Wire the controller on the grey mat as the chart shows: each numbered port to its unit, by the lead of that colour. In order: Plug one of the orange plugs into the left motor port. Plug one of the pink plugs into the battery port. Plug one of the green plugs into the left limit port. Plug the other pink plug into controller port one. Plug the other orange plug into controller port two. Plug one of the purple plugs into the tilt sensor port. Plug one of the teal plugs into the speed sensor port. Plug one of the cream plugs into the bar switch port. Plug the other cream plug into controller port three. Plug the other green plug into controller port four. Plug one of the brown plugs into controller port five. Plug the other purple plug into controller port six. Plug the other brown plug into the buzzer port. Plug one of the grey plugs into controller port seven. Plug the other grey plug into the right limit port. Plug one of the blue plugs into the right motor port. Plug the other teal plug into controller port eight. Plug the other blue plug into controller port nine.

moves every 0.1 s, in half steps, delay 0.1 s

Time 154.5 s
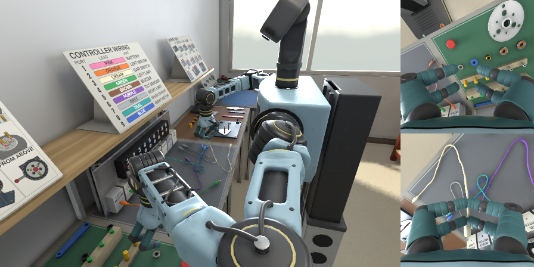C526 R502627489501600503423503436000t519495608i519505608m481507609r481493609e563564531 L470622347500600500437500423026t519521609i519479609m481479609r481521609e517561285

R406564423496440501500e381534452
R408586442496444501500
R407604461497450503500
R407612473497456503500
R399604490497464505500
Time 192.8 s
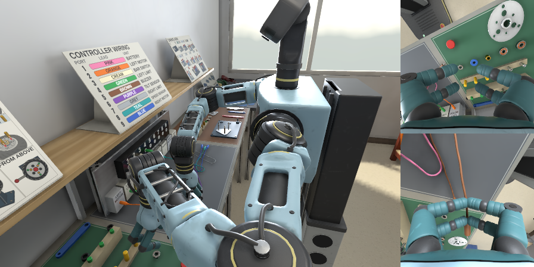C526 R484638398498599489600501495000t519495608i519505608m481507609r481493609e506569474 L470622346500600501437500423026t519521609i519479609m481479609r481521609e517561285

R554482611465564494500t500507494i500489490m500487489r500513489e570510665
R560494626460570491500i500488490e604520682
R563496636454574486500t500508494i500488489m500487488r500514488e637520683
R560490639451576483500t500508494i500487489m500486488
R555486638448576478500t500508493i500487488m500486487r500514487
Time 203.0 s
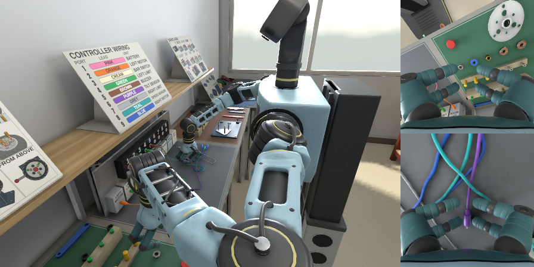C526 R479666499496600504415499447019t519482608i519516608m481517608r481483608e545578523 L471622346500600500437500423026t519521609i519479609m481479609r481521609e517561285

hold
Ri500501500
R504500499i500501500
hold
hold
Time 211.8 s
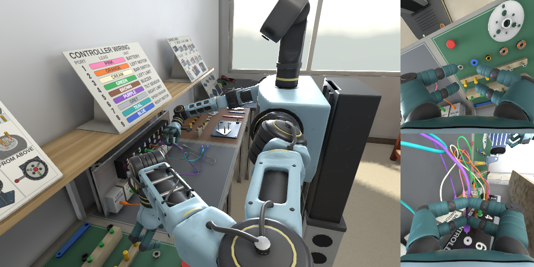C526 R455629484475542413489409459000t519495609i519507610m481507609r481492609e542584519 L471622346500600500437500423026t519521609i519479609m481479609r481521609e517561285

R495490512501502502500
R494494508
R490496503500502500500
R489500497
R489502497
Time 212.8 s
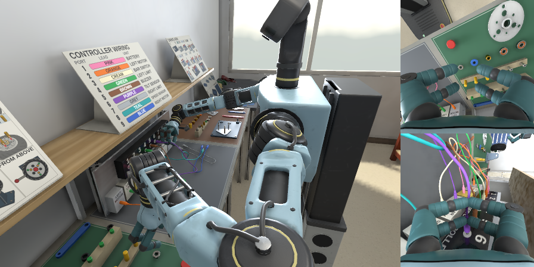C526 R452629486473542413488409459000t519495609i519507610m481507609r481492609e538584517 L471622346500600500437500423026t519521609i519479609m481479609r481521609e517561285

R485500505t500508493i500487489m500489491r500511490
R483498505t500509492i500486488m500487489r500513489
R479500506t500510492i500485487m500486488r500514488
R477500507t500510491i500484486m500485487r500515487
R479500506
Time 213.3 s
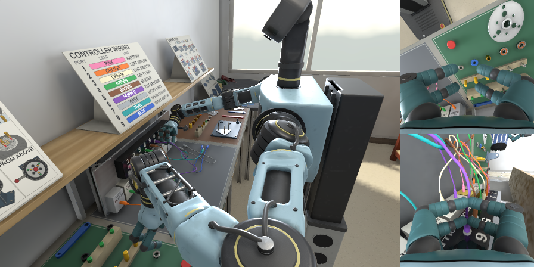C526 R450629487473542413489409459000t519496609i519507609m481507609r481492609e535584514 L471622346500600501437500423026t519521609i519479609m481479609r481521609e516561285

R498500501
hold
hold
hold
hold
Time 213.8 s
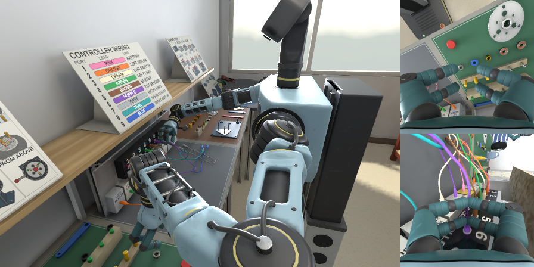C526 R450629487473542414489409459000t519496609i519507609m481507609r481492609e535584515 L471622346500600500437500423026t519521609i519479609m481479609r481521609e516561285

hold
R499502498m500486487
R502502499t500504495i500491491m500492492r500509492
R507500502t500492499i500504497m500504498r500497498
R512496505t500488499i500513499m500513500r500488500
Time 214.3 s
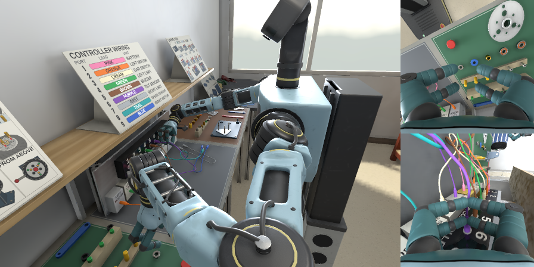C526 R450629487473542414489409459000t519495609i519507609m481507608r481492609e535584515 L471622346500600500437500423026t519521609i519479609m481479609r481521609e516561285

R526490511t500484501i500515501m500514501r500486501
R546486514t500489501m500512502
R574486505i500505501m500505501r500495501
R598488492t500499500
R615490472502496506500e614478554
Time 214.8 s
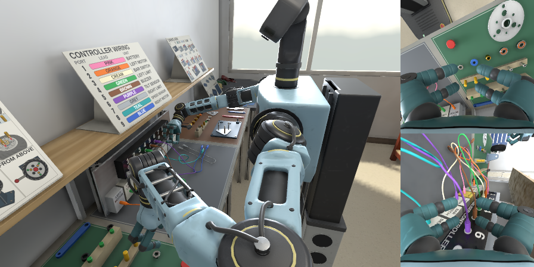C526 R457627488473543414488410459026t519479609i519521609m481521609r481479609e543583520 L471622346500600501437500423026t519521609i519479609m481479609r481521609e517561285

R620494454507492510500e612470546
R603500432518484520500e587468533
R576506411530476531500
R542512388543466539500
R516516370553458547500
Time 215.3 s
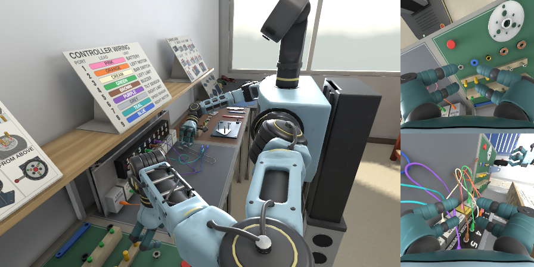C526 R477627477474549417502414448026t519479609i519521609m481521609r481479609e563578528 L471622347500600500437500423026t519521609i519479609m481479609r481521609e517561285

R500514358561448553500
R491512357566440555500e417504479
R489510355570430554500
R485508358571424550500
R483504359572418545500
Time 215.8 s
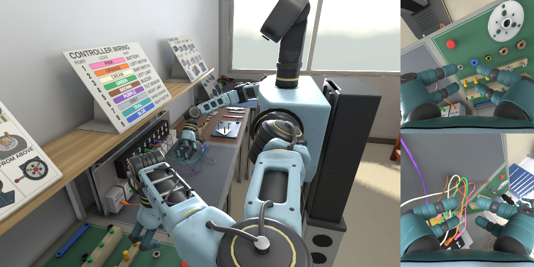C526 R476631449482574436552452430026t519479609i519521609m481521609r481479609e553579526 L471622346500600500437500423026t519521609i519479609m481479609r481521609e517561285

R481502360572414539500
R479500358570410533500e337474373
R480500356566408526500e344462346
R480498354561410517500
R482498353555414511500
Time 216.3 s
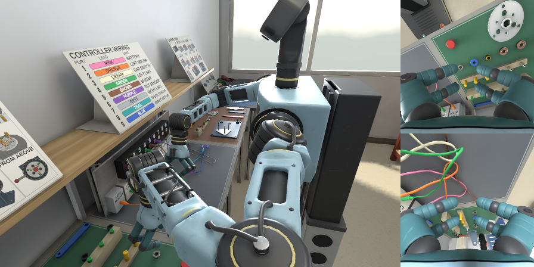C526 R472633421491594468594497465026t519479609i519521609m481521609r481479609e522576506 L470622346500600500437500423026t519521609i519479609m481479609r481521609e517561285

R484504363549422504500
R487518379540432501500
R491544407531446499500
R495570435522460498500
R500590465512476499500
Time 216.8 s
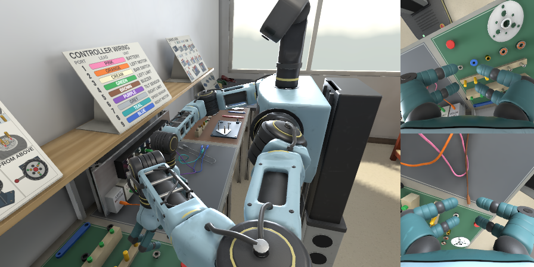C526 R468637397499600497599502515026t519479609i519521609m481521609r481479609e506571469 L470622346500600500437500423026t519521609i519479609m481479609r481521609e517561285

R502596485
R503586497500496500500
R502566501
R503540503
hold
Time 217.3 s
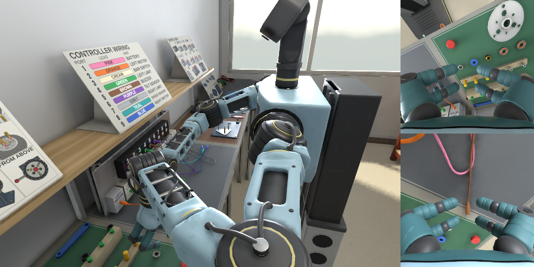C526 R468653394500600501597500523026t519479609i519521609m481521609r481479609e508579457 L470622346500600500437500423026t519521609i519479609m481479609r481521609e516561285

hold
hold
hold
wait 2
R502512501498500501500t500501500i500498499m500498499r500502499
R503528503496500499500t500505498i500493496m500493496r500508496
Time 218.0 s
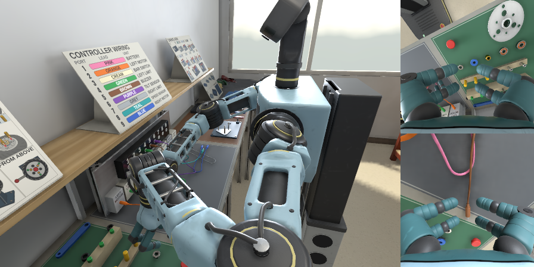C526 R468655394500600500597500522026t519479609i519521609m481521609r481479609e508580456 L470622346500600501437500423026t519521609i519479609m481479609r481521609e517561285

R503544503493500498500t500501500i500498499m500498499r500502499
R505554503491500498500t500505497i500492496m500492496r500508496e509524495
R505550503491500498500t500502501i500499502m500499502r500501502
R505542503t500503499i500497499m500497499r500504499
R502526501t500498502i500502503m500502503r500498503
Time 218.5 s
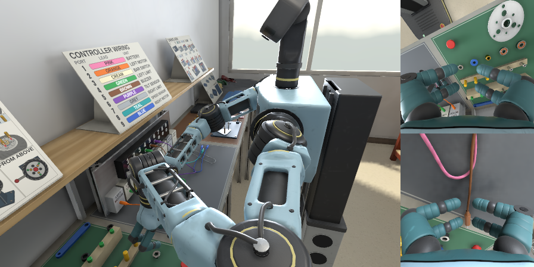C526 R468663394501600496597500523014t519484607i519514606m481515606r481486607e509584456 L470622346500600501437500423026t519521609i519479609m481479609r481521609e517561285

Rt500500502
hold
R502500501
hold
Rt500500499
Rt500505500i500495500m500495500r500505500
Rt500505500
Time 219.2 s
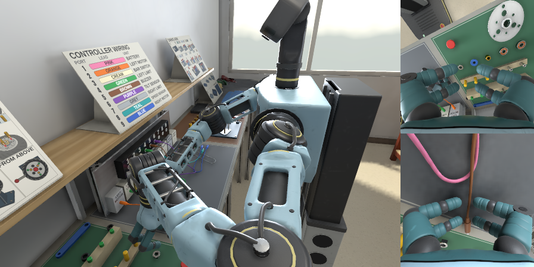C526 R468666394501600495597500523016t519484609i519516609m481516609r481484609e510586455 L471622346500600501437500423026t519521609i519479609m481479609r481521609e517561285

Rt500505500i500495500m500495500r500505500
Rt500505500i500495500m500495500r500505500
Rt500505500i500495500m500495500r500505500
Rt500505500i500495500m500495500r500505500
Rt500505500i500495500m500500499r500500499
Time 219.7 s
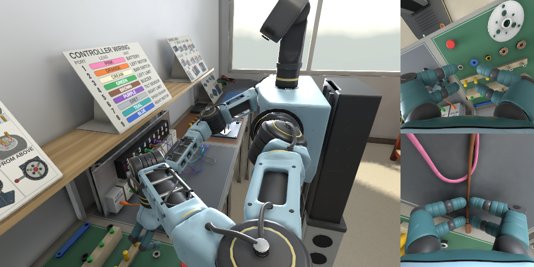C526 R468667394501600495597500522001t519492609i519509609m481510609r481490610e510586455 L470622346500600501437500423026t519521609i519479609m481479609r481521609e517561285

Rt500502498i500497497m500497497r500504497
Rt500504497i500494496m500494496r500506496
hold
hold
hold
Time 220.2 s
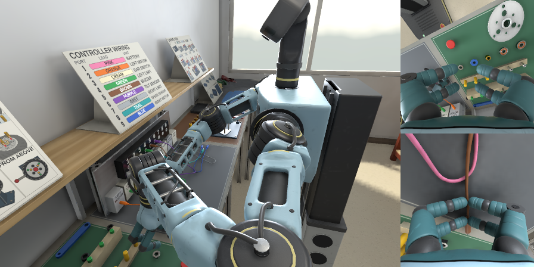C526 R468666394501600495597500522000t519493610i519509610m481508608r481493609e510586455 L470622346500600501437500423026t519521609i519479609m481479609r481521609e517561285

hold
hold
R502486501
R502468501
R508440506500504500500
R517418514500508500500t500504497i500494496m500495497r500505497
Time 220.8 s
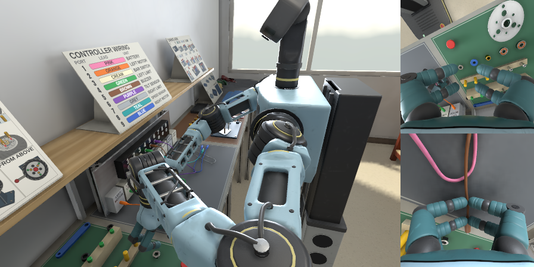C526 R468664394501600495597500522000t519493610i519509610m481508609r481493609e510585456 L470622346500600501437500423026t519521609i519479609m481479609r481521609e517561285

R537404533500518500500i500493495m500494496r500506496
R558400554499528498500t500505496e487452598
R580404574501536498500i500492494m500493495r500507495
R594410587501542496500t500506496i500491494m500492495
R602416597503548495500m500492494r500508494
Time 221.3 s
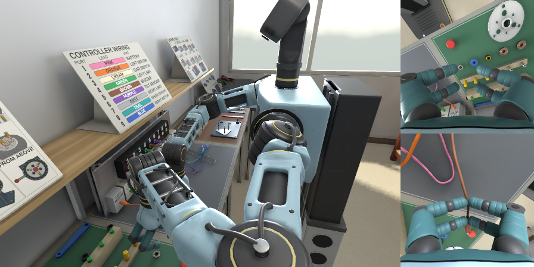C526 R477646402499600494600501507000t519493609i519508609m481508609r481493609e507577472 L470622346500600501437500423026t519521609i519479609m481479609r481521609e517561285

R601422603503552495500t500506495i500490493m500491494r500509494
R593432616505558494500t500507495m500491493r500509493
R582444628504560493500i500489492m500490492r500510492
R569458640504564493500t500507494e580474629
R558468646502564493500t500508494i500488491m500489491r500511491e596472626
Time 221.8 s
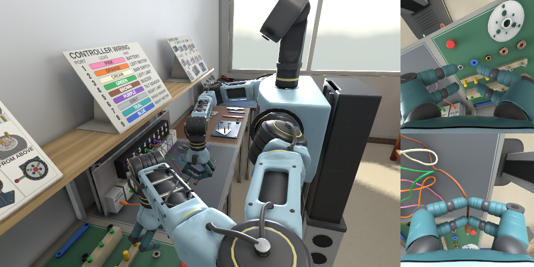C526 R495631424499600495595499469000t519493609i519508609m481508609r481493609e515570498 L471622346500600501437500423026t519521609i519479609m481479609r481521609e517561285

R552474649503566495500
R550476648505568494500t500508493i500488490m500488490r500512490
R548474648505568494500t500509493i500487490
R546476647505570496500i500487489m500487489r500513489
R535484648503570497500t500509493i500486489
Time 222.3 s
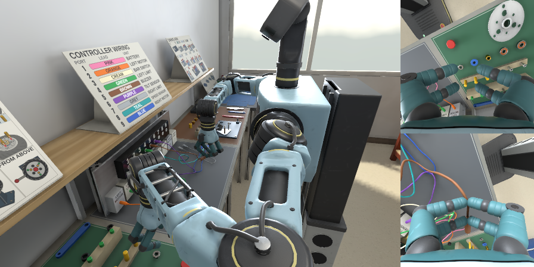C526 R505626454500600496572498430000t519494609i519508609m481507609r481493609e537565522 L471622346500600501437500423026t519521609i519479609m481479609r481521609e517561285

R523496648503570497500t500509492i500486488m500486488r500514488
R504512647503568497500t500510492i500485488
R486526644503566497500i500485487m500485487r500515487
R474534643503564497500t500510491
R466540639504562499500
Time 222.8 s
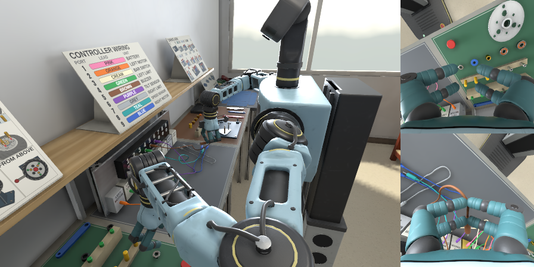C526 R507627482500600497532497405000t519494609i519507609m481507609r481493609e565563531 L471622346500600501437500423026t519521609i519479609m481479609r481521609e517561285

R462546626504558499500
R458556604504554501500t500509492r500515486
R450572571504550501500e463512496
R440588538504546501500
R422598513504542501500
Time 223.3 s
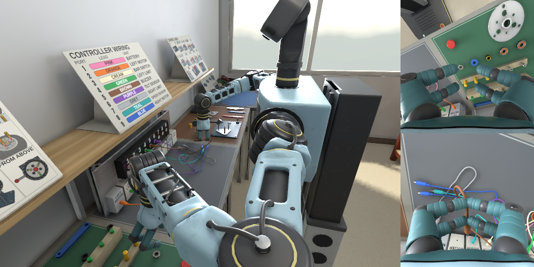C526 R499638504501600498494498400000t519495608i519506608m481507609r481493609e569564532 L471622347500600500437500423026t519521609i519479609m481479609r481521609e517561285

R406598501504538501500
R387584504502528501500
R375562516501518504500
R380540523
R393526525
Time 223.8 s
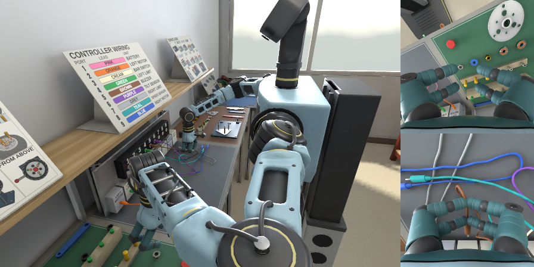C526 R478655506501600499474500404000t519495608i519506608m481507609r481493609e548571526 L470622347500600500437500423026t519521609i519479609m481479609r481521609e517561285

R416516521
R438510516
R465506510
R483502505
hold
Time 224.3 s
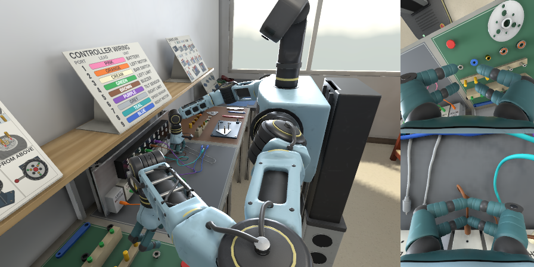C526 R463658510500600499473500404000t519495608i519506608m481507609r481493609e535576518 L470622346500600500437500423026t519521609i519479609m481479609r481521609e517561285

hold
hold
hold
hold
hold
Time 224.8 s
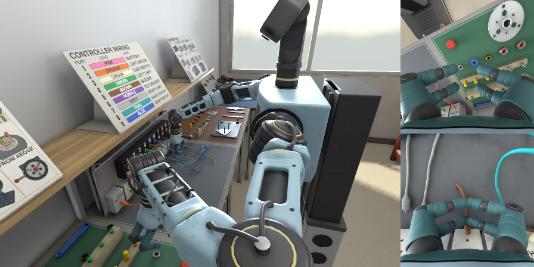C526 R463658510500600500473500404000t519495608i519506608m481507609r481493609e535576518 L471622346500600500437500423026t519521609i519479609m481479609r481521609e517561285

hold
R499496502
R495494504
R491494505
R491500505
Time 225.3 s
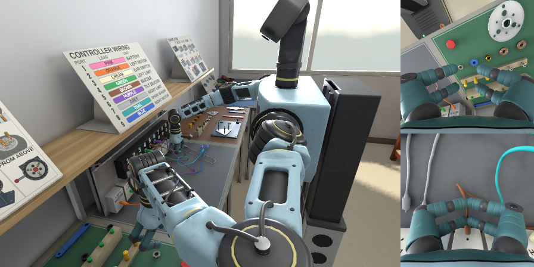C526 R462657510500600500473500404000t519495608i519506608m481507609r481493609e534576518 L471622346500600500437500423026t519521609i519479609m481479609r481521609e517561285

R491504505
R491504505
R490500503
R490496503
R490492501
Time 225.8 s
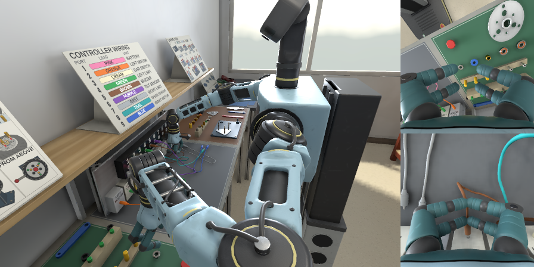C526 R460658511500600500473500404000t519495608i519506608m481507609r481493609e532576516 L471622346500600500437500423026t519521609i519479609m481479609r481521609e517561285

R488492501
R484492503
R482494503
R480496504
R479496506t500509493
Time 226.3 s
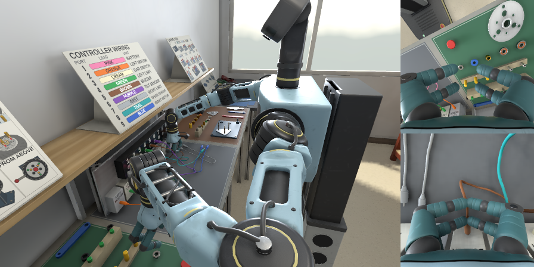C526 R459657511500600500473500404000t519495608i519506608m481507609r481493609e531576514 L471622346500600500437500423026t519521609i519479609m481479609r481521609e517561285

R477498507
R498502501500500500500
R504502499
hold
hold
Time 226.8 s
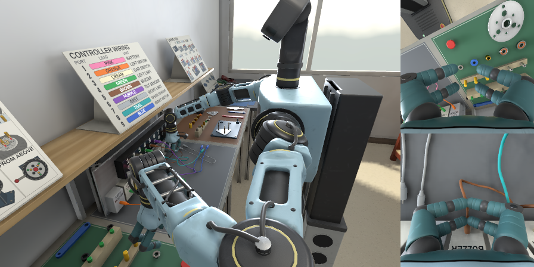C526 R457657512500600500473500404000t519495608i519506608m481507609r481493609e530577513 L470622346500600500437500423026t519521609i519479609m481479609r481521609e516561285

R504500499500500500500
hold
hold
R504498499t500506494i500489490m500488489r500512489
R508498498t500497498i500499496m500498495r500502495
R510496497t500489500i500511500m500510499r500490499
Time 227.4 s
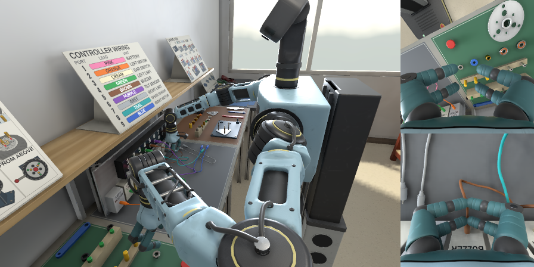C526 R457657511500600500473500404000t519494608i519506608m481507609r481493609e530577514 L470622346500600500437500423026t519521609i519479609m481479609r481521609e517561285

R512490497t500486502i500515502m500514501r500486501
R520480496t500486502i500515502m500515502r500485502
R529468493t500493501i500508501m500508501r500492501
R553458490i500503500
R584448488
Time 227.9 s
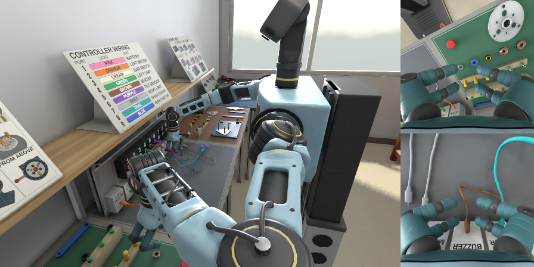C526 R461654511500600500473500404027t519478609i519521609m481521609r481479609e533575517 L471622346500600501437500423026t519521609i519479609m481479609r481521609e517561285

R611438482500514500500
R628428475500534500500
R622422468498550499500
R605422467498558499500
R581432472497550497500e560468520
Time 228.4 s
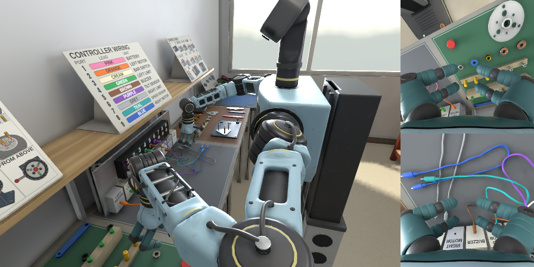C526 R482640506498600501456500410027t519478609i519521609m481521609r481479609e552569528 L471622347500600500437500423026t519521609i519479609m481479609r481521609e517561285

R558448479499536496500
R538466487499522496500
hold
hold
hold
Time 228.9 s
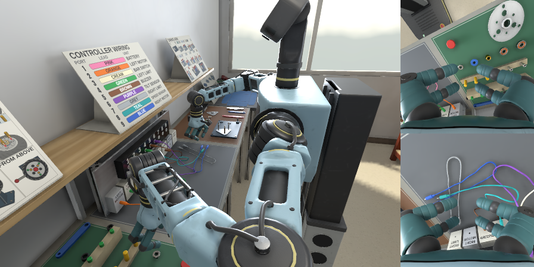C526 R491632502500600501439500421027t519478609i519521609m481521609r481479609e561564531 L471622346500600500437500423026t519521609i519479609m481479609r481521609e517561285

hold
B500499500
B500490500
B500476501
B501461502
B501450502
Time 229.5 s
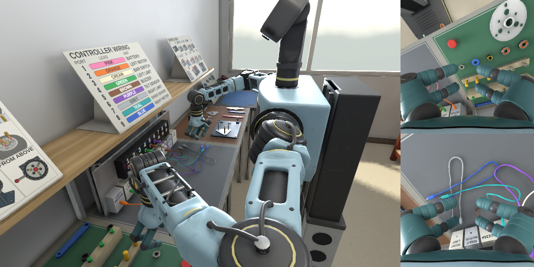C526 R492631505500600501439501421027t519478609i519521609m481521609r481479609e562564535 L471623349500600501437501422026t519521609i519479609m481479609r481521609e518561289

B501444502
B501444502
B501451502
B501462501
B501478501
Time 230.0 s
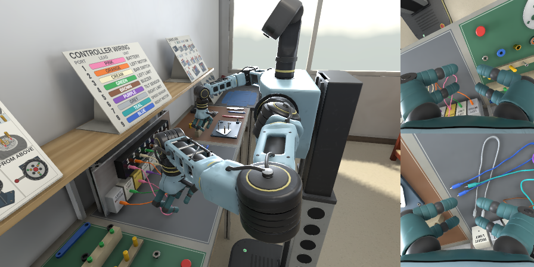C526 R499632532500600500439500421027t519478609i519521609m481521609r481479609e568564560 L479622376500600500437500422026t519521609i519479609m481479609r481521609e526561314

hold
hold
hold
R504498499
hold
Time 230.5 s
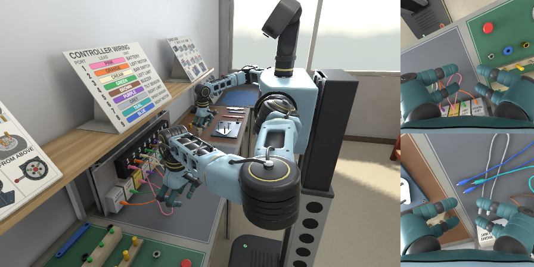C526 R499632536500600501439501420027t519478609i519521609m481521609r481479609e569564566 L480622380500600501438500422026t519521609i519479609m481479609r481521609e528561320

hold
hold
hold
hold
hold
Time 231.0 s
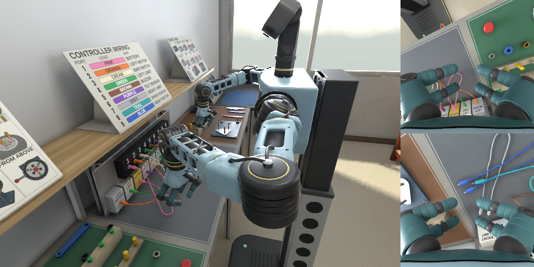C526 R500632537500600500439500421027t519478609i519521609m481521609r481479609e570564566 L481622380500600500437500422026t519521609i519479609m481479609r481521609e527561320

hold
R493510496
R480522489
R459544479
R439564469
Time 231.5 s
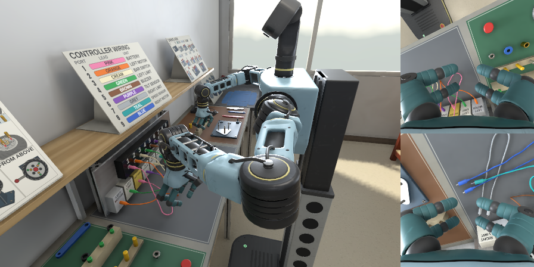C526 R499633536500600500439500421027t519478609i519521609m481521609r481479609e568565565 L481622380500600500437500422026t519521609i519479609m481479609r481521609e527561320

R417580465500502500500
R401586468
R398578479
R406564489
R425544499
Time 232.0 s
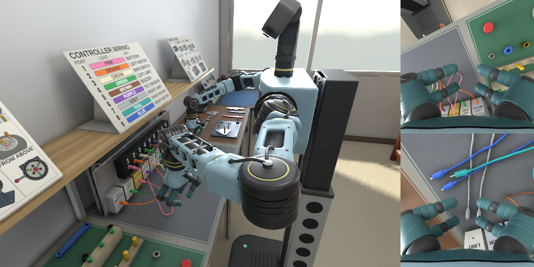C526 R483648530502600500439501421027t519478609i519521609m481521609r481479609e550572558 L480622380500600500437500422026t519521609i519479609m481479609r481521609e527561320

R445528503
R468516503
hold
R496502501
hold
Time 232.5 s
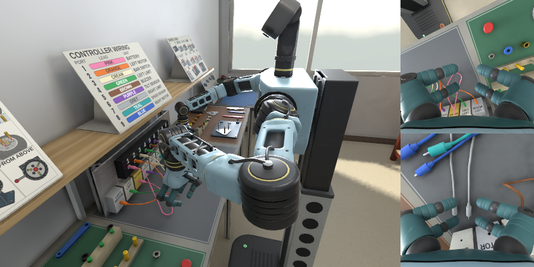C526 R471654530501600500439501421027t519478609i519521609m481521609r481479609e541576551 L481622380500600500437500422026t519521609i519479609m481479609r481521609e527561320

hold
hold
hold
R502512499501500502500t500505500i500495500m500495500r500505500
R501528498501500504500e496506495
R501546498504500505500t500503500i500498500m500498500r500503500
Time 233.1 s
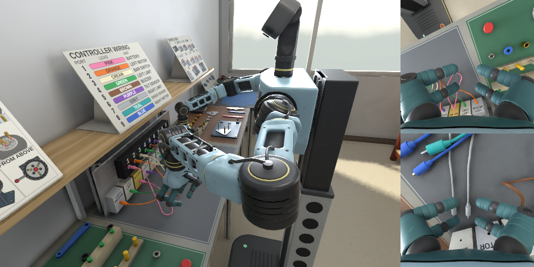C526 R471655530500600500439500421022t519481609i519519609m481519609r481480609e541576551 L481622380500600500437500422026t519521609i519479609m481479609r481521609e527561320

R501556498505498509500t500502499i500496498m500496498r500504498
R502554499t500500501i500499500m500499500r500501500
R502544499504498507500t500502499i500496498m500496498r500504498
R502528499t500504498i500494497m500494497r500506497
Rt500501500i500500501m500500501r500500501
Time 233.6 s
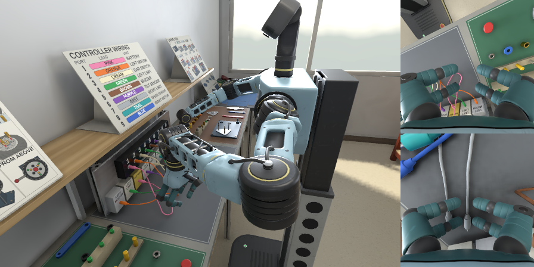C526 R471665530496600503439500421015t519484608i519515608m481515608r481485608e541580549 L480622380500600500437500422026t519521609i519479609m481479609r481521609e527561320

Rt500499501i500502502r500498502
hold
hold
R502498501t500505500i500495500m500496500r500505500
Rt500505500i500495500m500495500r500505500
Rt500505500i500495500r500505500
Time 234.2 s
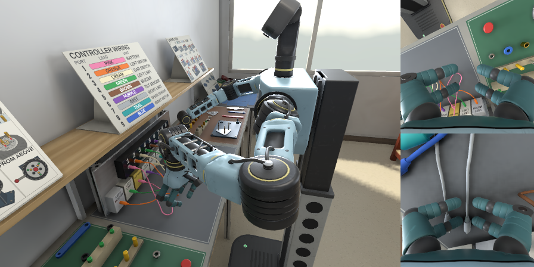C526 R471666530495600503439500420014t519485609i519515609m481515609r481485609e541581549 L481622380500600500437500422026t519521609i519479609m481479609r481521609e527561320

Rt500505500i500495500m500495500r500505500
Rt500505500i500495500m500495500r500505500
Rt500505500i500495500m500495500r500505500
Rt500500499i500500499m500499500r500501500
Rt500502498i500496497m500495497r500505497
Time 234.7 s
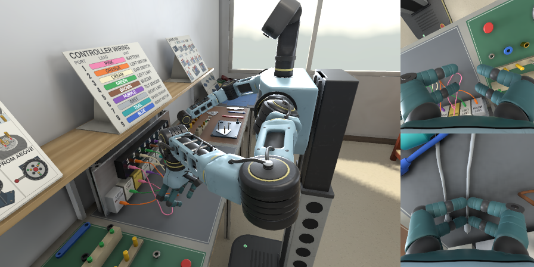C526 R471666530495600504439500420000t519493609i519507609m481509609r481492610e541580549 L481622380500600500437500422026t519521609i519479609m481479609r481521609e527561320

Rt500503498i500495497r500506496
Rt500503499
hold
Rm500495497
Rt500503498i500496497m500494496r500506496
